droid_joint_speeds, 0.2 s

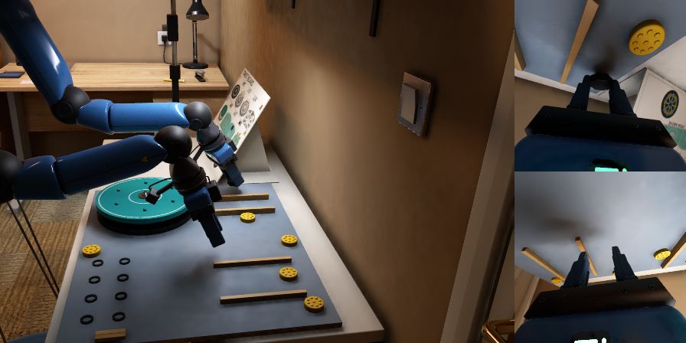R joints -8 8 95 -3 -81 8, 568 -159 850, 39 0 -92, 0 100 0, 43. L joints -11 20 74 -17 -69 35, 652 168 834, 47 18 -86, -37 93 0, 36. Torso joints 708. Base. Camera 474 -1076 1388, 18 90 -39, 98 -18 4

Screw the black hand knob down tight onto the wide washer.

[0.00, 0.01, -0.01, 0.00, 0.00, 0.00, 0.54, -0.26, -0.45, 0.85, -0.08, -0.47, 0.17, 1.00, 0.000, 0.000, 0.000, 0.00]
